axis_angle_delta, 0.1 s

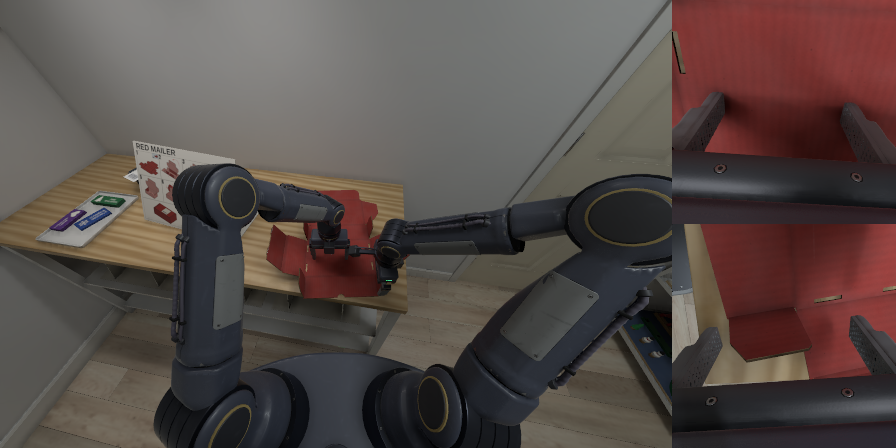R 388 -133 57, 17 0 -99, 99 1 17, 110. L 478 19 15, 1 0 -100, -1 -100 0, 100. Base. Head 0 49. Camera 49 -1 669, 66 0 -75, 0 -100 0

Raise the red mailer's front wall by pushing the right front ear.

right position: 0.1 -0.1 -0.8; rotation: 0.10 -0.34 0.93 1.1
left position: -0.1 0.1 -1.3; rotation: -0.18 0.98 0.02 0.2; gripper: 10.0
base: 0.0 0.0 0.0
